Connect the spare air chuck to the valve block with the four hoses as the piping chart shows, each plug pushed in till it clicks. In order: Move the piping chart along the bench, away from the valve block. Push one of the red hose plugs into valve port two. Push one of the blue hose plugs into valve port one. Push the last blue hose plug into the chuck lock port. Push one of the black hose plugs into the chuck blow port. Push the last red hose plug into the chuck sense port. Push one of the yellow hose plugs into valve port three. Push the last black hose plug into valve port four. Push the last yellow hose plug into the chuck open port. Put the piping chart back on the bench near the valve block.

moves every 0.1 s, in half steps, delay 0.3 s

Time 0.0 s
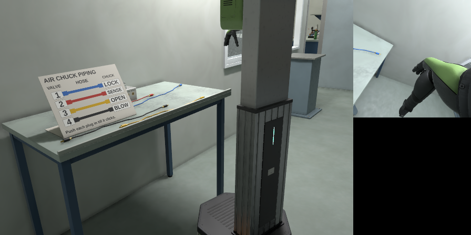C520 R591551773500600500441500581096t515488623i521606624m504606625r487607622e630451709

hold
Rm500498500
Ri498500500m500481499r500489501
Ri496500500m500456485r500458494
Ri495500500m502445462r502437467
Rm502460457r503450448
Ri498500500m502483470r502479458
Rr501497480
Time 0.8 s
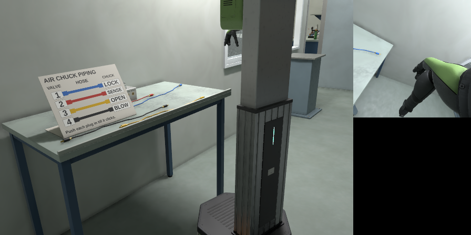C520 R591551773500600500441500581091t515488623i519605624m504583622r487589622e630451709

Rm500499494r500499493
Rt500501500i500499500m500500495r500500495
R511510491498502501500t500509501i500491501
R530526480496504505500
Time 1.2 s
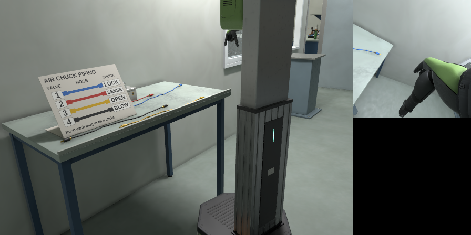C520 R591551773500600500441500581072t515488623i516605624m506544579r490540571e630451709

R552544465491508508500t500508501i500492501
R569556455486512513500t500506500i500494500
R577564449485514514500t500507501i500492501r500500499
R578566448485516514500t501522500i501478500m500500497r500500497
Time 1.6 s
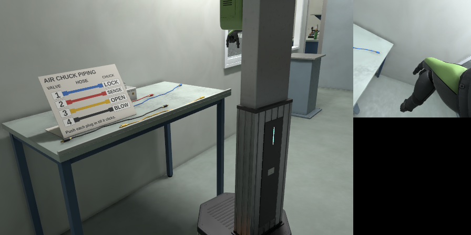C520 R595555770498600498443500582059t515496624i516597625m506544574r490540566e633453709

R577566449484516512500t500501500i499500500m501500500r501500500
R577566449483516510500m500500501r500500501
R576566447483516507500
R576566447483518503500
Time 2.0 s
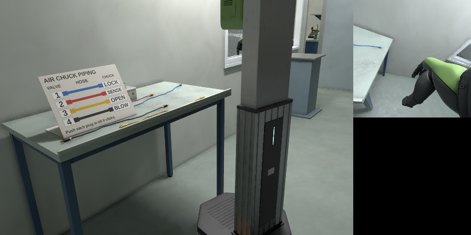C520 R610568759488599488451504587036t516511625i516580626m506544573r490540565e650463703

R577564449486520499500
R576564447488524495500
R569558451492524491500
R556546461496520489500
